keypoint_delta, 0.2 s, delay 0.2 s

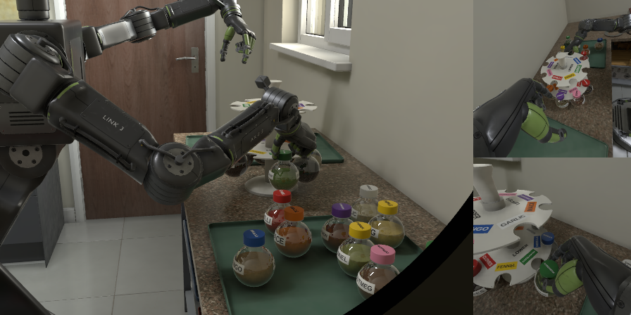R 122 347 1174, -27 82 50, 88 0 48, 22, tips 15 19 124, 16 68 126, 6 45 63, -10 43 56, -22 42 51. L -8 149 1540, -22 94 -26, -76 0 66, 48, tips 15 -4 124, 15 -89 126, 7 -43 74, -10 -40 66, -22 -39 59. Base. Camera 489, 0 29 96, 100 0 0

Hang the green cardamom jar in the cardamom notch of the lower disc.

R499499532513501507486501492t502522495i503479494m500500500r500499500l501499501 L500500500503500498497500503t500501500i500499500m500500499r500500500l501500499 B500500500
